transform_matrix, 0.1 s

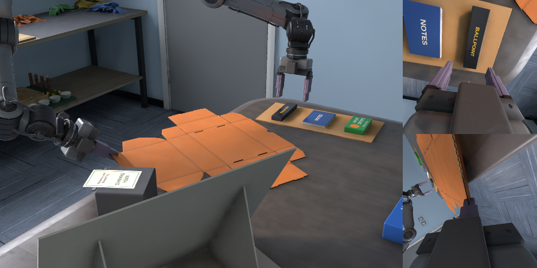R 389 -214 35, 17 77 -62, -14 -60 -79, 2. L 477 426 48, 4 -14 -99, -96 -29 0, 80. Base. Camera 1424 -806 631, -68 60 -42, 67 74 -3
right matrix: 0.975 -0.138 0.174 0.389 -0.222 -0.600 0.768 -0.214 -0.001 -0.788 -0.616 0.035; gripper: 0.002
left matrix: 0.284 -0.958 0.041 0.477 -0.948 -0.287 -0.136 0.426 0.142 0.000 -0.990 0.048; gripper: 0.080
base: 0.000 0.000 0.000

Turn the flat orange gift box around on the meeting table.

right matrix: 0.975 -0.138 0.174 0.389 -0.222 -0.600 0.768 -0.214 -0.001 -0.788 -0.616 0.034; gripper: 0.024
